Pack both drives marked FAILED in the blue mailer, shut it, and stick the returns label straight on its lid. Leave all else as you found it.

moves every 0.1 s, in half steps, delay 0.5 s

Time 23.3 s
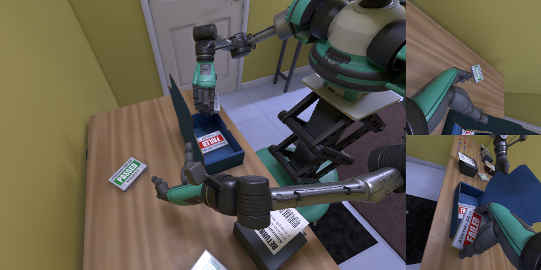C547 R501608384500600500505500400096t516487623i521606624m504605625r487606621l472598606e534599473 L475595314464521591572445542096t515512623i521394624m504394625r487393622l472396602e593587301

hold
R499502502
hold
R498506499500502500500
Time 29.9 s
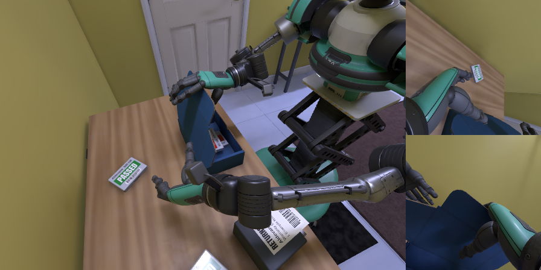C547 R486588356433570475435429475096t515488623i521606624m504607625r488607621l472604602e537607455 L476595315464521591572445542096t515512623i521394624m504394625r487393622l472396602e593587301

R491528496488498525500l500502499e506506507
R491528496488500525500e504504501
R489528496488500525500
R488530493491500524500l500503499
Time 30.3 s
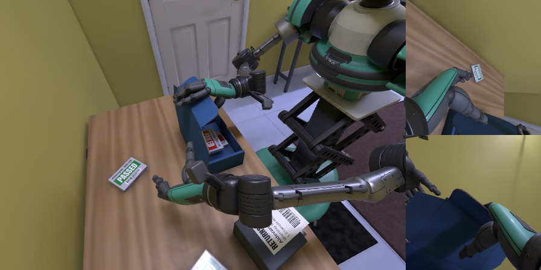C547 R485593356422556471448417479096t515488623i521606624m504607625r488607621l472602603e540611459 L476595315464521591572445542096t515512623i521394624m504394625r487393622l472396602e593587301

R491526495494500515500i500496501
R494516498i500493503
R492488503503500493500i500491504
R489460511505500487500i500490504
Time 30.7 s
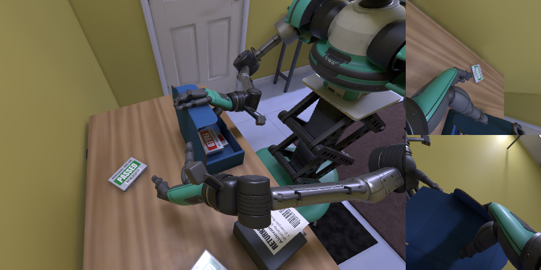C547 R483597355414538467465408486096t515488623i521607624m504607625r488607621l472603603e542613460 L476595315464521591572445542096t515512623i521394624m504394625r487393622l472396602e593587301

R489440517505500487500i500491503
R491434524502500484500i500499500e481474516
R490446554493498474500i500503499e484476541
R485464584483494461500l499501500e495482571
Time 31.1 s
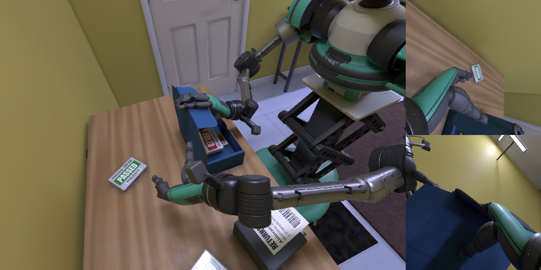C547 R482598355410526465476403491096t515488623i521612622m504607625r488607621l472606601e543614460 L476595315464521591572445542096t515512623i521394624m504394625r487393622l472396602e593587301

R481478591475492452500i500503499e501484577
R475482583472490444500e500478568
R472490569471490442500e498476555
R471496555469490441500e498474546
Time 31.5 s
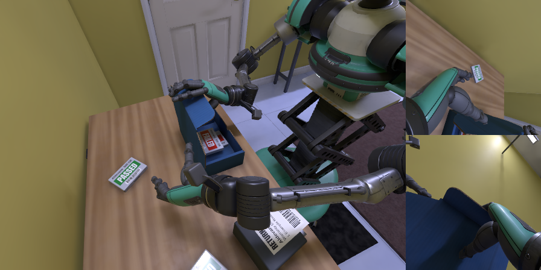C547 R480588358413537466465407487096t515488623i521601626m504607625r488607621l472604602e540611462 L475595314464521591572445542096t515512623i521394624m504394625r487393622l472396602e593587301

R468500546469490441500e495474535
R465504540471490440500
R463510535471490440500
R462512528471490442500
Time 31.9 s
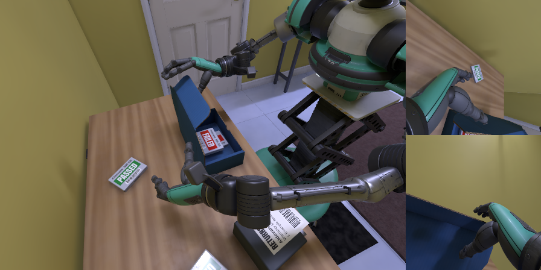C547 R476582377436559451432426500096t515488623i521606624m504607625r488607621l471605602e540606480 L475595315464521591572445542096t515512623i521394624m504394625r487393622l472396602e593587301

R459516523469490441500
R459520519469490441500
R457524512469490441500
R453530506471490440500
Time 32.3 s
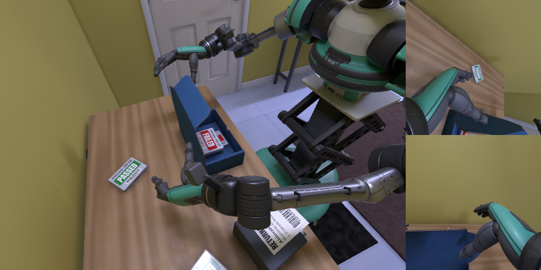C547 R471582385464567435410458506096t515488623i521606624m504607625r488607621l471605602e539602486 L476595314464521591572445542096t515512623i521394624m504394625r487393622l472396602e593587301

R448538497471490440500
R442544489470490444500
R445544481476492455500
R455542477485496466500
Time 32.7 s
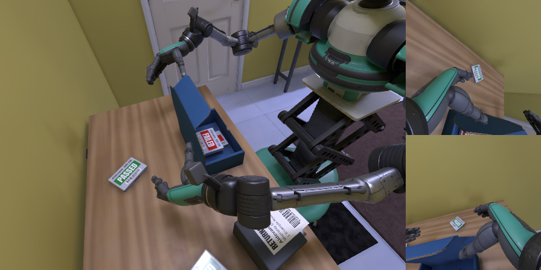C547 R463585390503556417400507502096t515488623i521606624m504607625r488607621l471605602e537600484 L475595314464521591572445542096t515512623i521394624m504394625r487393622l472396602e593587301

R473528486492500482500
R491512496
hold
hold
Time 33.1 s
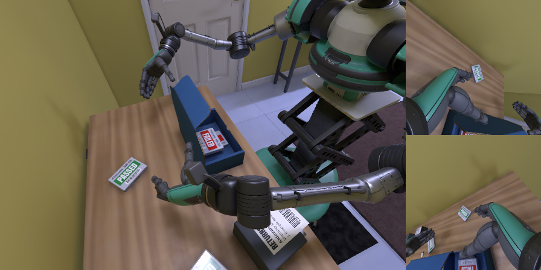C547 R453591388529530409412546487096t515488623i521606624m504607625r488607621l471605602e531597470 L475595314464521591572445542096t515512623i521394624m504394625r487393622l472396602e593587301

hold
hold
Lt505497501i500497499m500499500
Lt534476501i501487494m500492499r500497499
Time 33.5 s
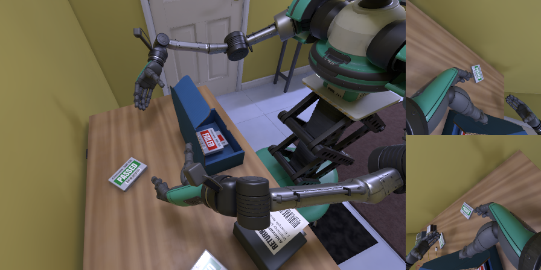C547 R448595385534521408419555482096t515488623i521606624m504607625r488607621l471605602e530594465 L475595314464521591572445542096t515512623i521394624m504394625r487393622l472396602e593587301

Lt557446489i503478488m500478495r499488496l498496497
Lt553420469i505469477m500465486r497476488l494493495
Lt515412454i504475479m500468484r496473484l491487489
Lt485434462m500480487r497481487l490484486
Li501494493m500490491r498488490l494489489
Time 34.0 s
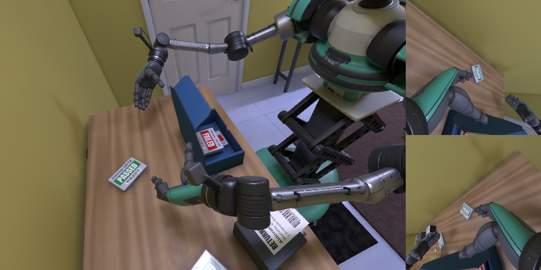C547 R448595385533521408418555483096t515488623i521606624m504607625r488607621l471605602e530594465 L475595314464521591572445542096t516511623i521394624m504394625r487393622l472396602e593587301

Lt487489494
Lt496498499i499515508m501506504r500501500l499499499
Lt502503502i498539511m501533514r501520511l501507504
Lt505505504i498551504m501555510r503543512l504526509
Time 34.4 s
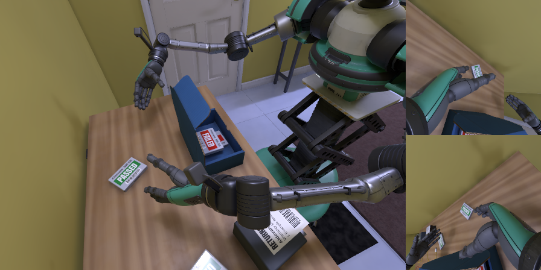C547 R448595385533521408418555483096t515488623i521606624m504607625r488607621l471605602e530594465 L475595314464521591572445542045t578419587i525363604m504355611r484366608l466388597e593587301

Lt506505503i499538495m500549500r503550502l506542504
Lt504504502m500530494r502540493l505539495
Li500506497
Li500504497m500507497
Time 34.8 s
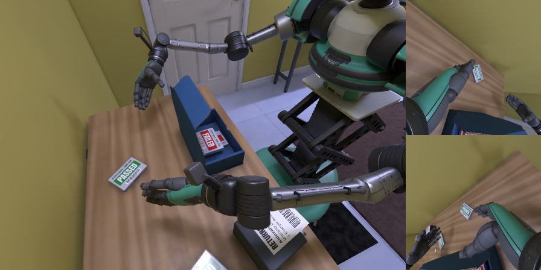C547 R448595385533521408418555483096t515488623i521606624m504607625r488607621l471605602e530594465 L475595314464521591572445542026t559398575i526364605m504351606r483360602l462382591e593587301

Lr500502499l501502498
Rt505503501i500502499
Rt532522502i502513494m500508499r500503499
Rt556553490i503523487m500521495r498512496l498503498
